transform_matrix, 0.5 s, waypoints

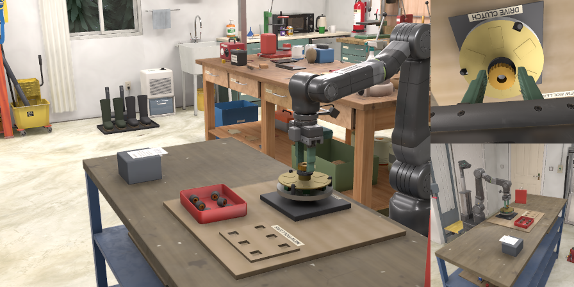R 466 24 1214, 0 0 -100, -3 100 0, 47. Base. Camera 1196 1336 1705, -32 -91 -27, -94 34 -3
matrix: -0.999 -0.032 0.003 0.466 -0.032 0.999 0.003 0.024 -0.003 0.003 -1.000 1.214; gripper: 0.047
base: 0.000 0.000 0.000

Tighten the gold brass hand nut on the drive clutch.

matrix: -1.000 -0.024 0.002 0.466 -0.024 1.000 0.001 0.023 -0.002 0.001 -1.000 1.214; gripper: 0.029
